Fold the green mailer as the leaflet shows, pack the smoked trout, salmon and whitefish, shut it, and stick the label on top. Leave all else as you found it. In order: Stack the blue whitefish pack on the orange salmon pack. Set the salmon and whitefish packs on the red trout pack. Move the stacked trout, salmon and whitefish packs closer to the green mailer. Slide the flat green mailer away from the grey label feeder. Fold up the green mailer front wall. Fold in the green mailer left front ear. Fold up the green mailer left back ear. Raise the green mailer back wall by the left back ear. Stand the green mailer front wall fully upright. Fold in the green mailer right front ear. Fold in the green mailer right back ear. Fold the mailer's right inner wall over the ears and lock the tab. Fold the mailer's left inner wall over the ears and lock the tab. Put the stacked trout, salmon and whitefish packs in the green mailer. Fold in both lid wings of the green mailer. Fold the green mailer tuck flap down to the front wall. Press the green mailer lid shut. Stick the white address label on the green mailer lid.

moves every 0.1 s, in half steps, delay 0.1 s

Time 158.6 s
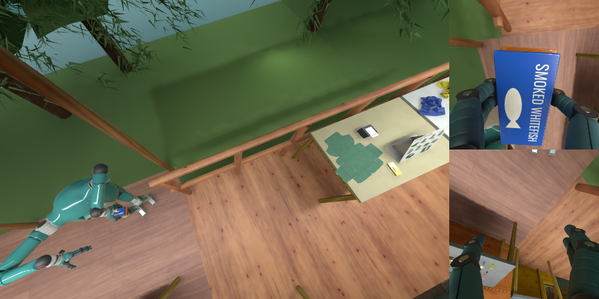C567 R197830170522597486554500584126t500425646i512574647m488574647e113774154 L254829252500600500522500402056t500541645i512467647m488467647e250755325

hold
hold
B502500501
Li500511497m500512497 B504500502
B505500503
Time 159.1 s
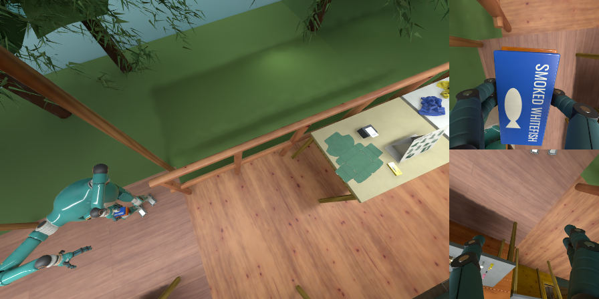C567 R197829170522597486554500584126t500425646i512574647m488574647e114774153 L254829252500600500522500402056t500541645i512467647m488467647e251755325

B506500504
B506500505
B507500505
B508500505
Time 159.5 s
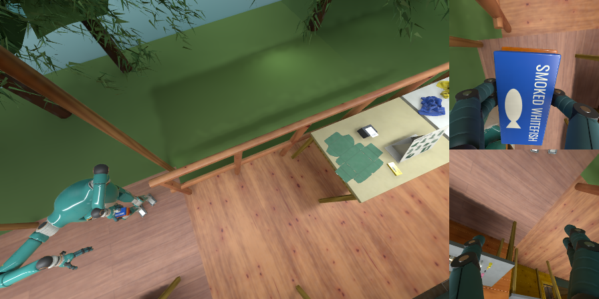C567 R201830169522597487552500585126t500425646i512574647m488574647e117774151 L257829251500600500523500403056t500541645i512468646m488468646e252755324

B509500506
B510501506
B511501506
B511500507
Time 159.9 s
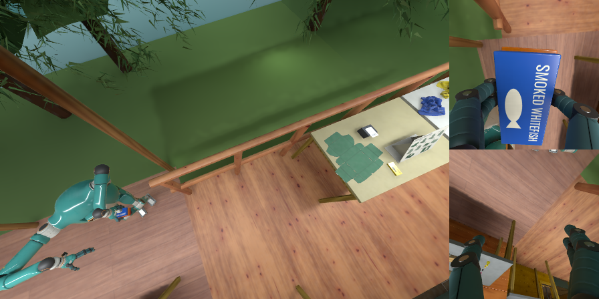C567 R206830167522597487551500586126t500425646i512574647m488574647e123774148 L261829250500600500525500403056t500541645i512468646m488468646e254755324

B510500507
B510500507
B511500507
B511500507
